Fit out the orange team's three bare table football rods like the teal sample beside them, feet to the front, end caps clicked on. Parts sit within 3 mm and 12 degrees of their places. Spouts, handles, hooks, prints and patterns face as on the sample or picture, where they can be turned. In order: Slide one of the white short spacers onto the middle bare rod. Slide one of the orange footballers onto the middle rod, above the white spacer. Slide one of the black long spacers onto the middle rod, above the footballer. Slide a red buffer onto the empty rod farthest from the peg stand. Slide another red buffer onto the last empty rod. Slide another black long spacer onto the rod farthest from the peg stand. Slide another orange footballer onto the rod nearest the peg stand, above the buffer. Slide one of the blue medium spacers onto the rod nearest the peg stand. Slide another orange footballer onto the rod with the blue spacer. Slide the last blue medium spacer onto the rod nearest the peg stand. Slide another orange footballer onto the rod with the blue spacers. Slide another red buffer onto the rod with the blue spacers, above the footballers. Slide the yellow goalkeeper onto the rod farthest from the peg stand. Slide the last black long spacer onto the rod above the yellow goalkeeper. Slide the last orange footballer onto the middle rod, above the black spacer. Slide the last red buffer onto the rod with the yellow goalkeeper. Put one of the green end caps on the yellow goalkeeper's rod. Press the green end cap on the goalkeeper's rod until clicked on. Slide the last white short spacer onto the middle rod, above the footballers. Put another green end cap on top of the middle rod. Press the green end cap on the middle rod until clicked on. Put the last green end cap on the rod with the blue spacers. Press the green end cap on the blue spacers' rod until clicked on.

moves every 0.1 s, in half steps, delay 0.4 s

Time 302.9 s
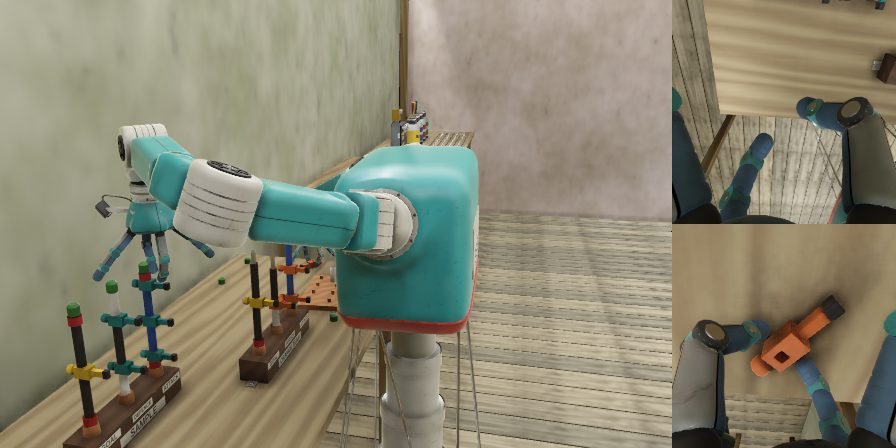C516 R476680753500600501442499581034t500476623i596500609m500524623r410500614e519596703 L423593501500600501445500583030t500522623i596500609m500478623r404500608e464549441

R498498500
hold
hold
R502496500
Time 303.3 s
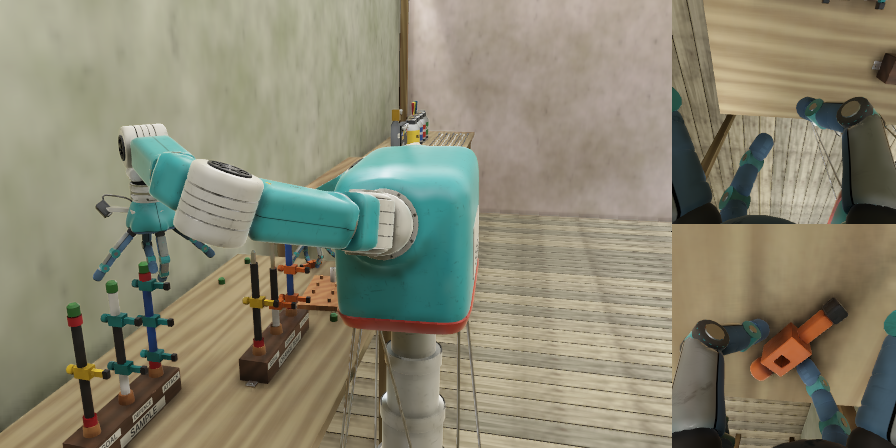C516 R476680753500600501442499581034t500476623i596500609m500524623r410500614e519596703 L423593501500600501445500583030t500522623i596500609m500478623r404500608e464549441

hold
Rt500504500m500495500r494500495
Rt500505500m500494500
Rt500505500m500494500
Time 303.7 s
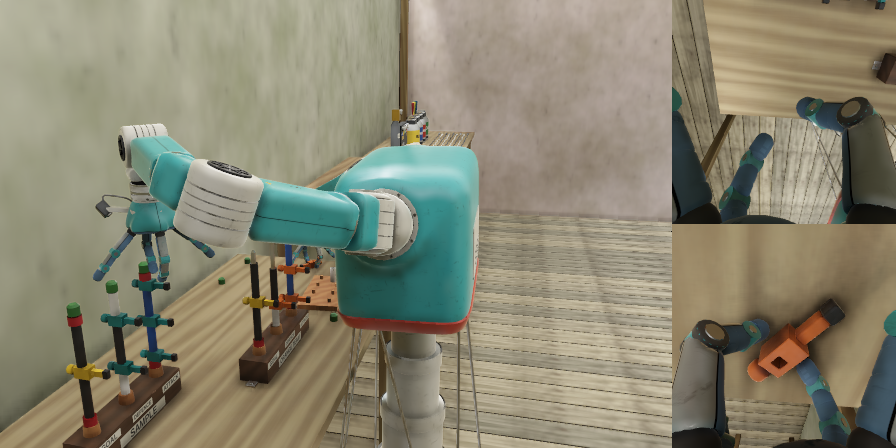C516 R476680753500600501442499581034t500476623i596500609m500524623r410500614e519596703 L423593501500600501445500583030t500522623i596500609m500478623r404500608e464549441

Rt500505500m500494500
Rt500505500m500494500
Rt500505500m500494500
hold
